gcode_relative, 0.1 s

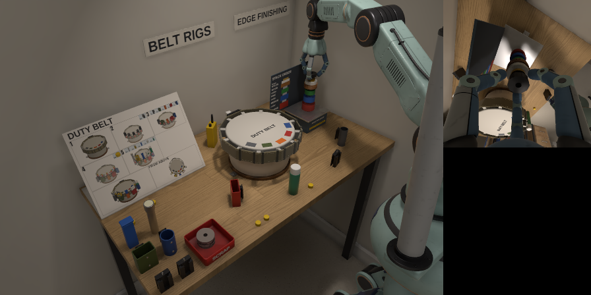R 611 -242 239, 0 0 -100, -100 2 0, 43, tips 0 -29 146, 26 15 146, -25 15 146. Camera -252 790 832, 67 -45 -59, -58 -81 -4

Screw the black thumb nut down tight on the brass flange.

G91 G1 X0.0 Y0.0 Z0.0 A0.0 B0.0 C11.6 S43.4
M100 (index) 0.3 -0.4 1.2
